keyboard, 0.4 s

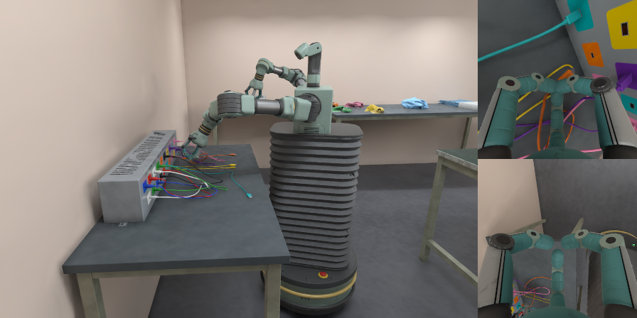R 77 219 1997, -31 93 21, 77 38 -52, 13, tips 0 -14 132, 12 7 132, -13 8 133. L -255 424 1377, -54 84 -6, -83 -55 -10, 0, tips 0 3 132, 7 -5 132, -7 -5 132. Base. Camera 487, 0 30 95, 100 2 0

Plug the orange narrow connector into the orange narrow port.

R> x1 L> a32 f8 w1 e2 z17
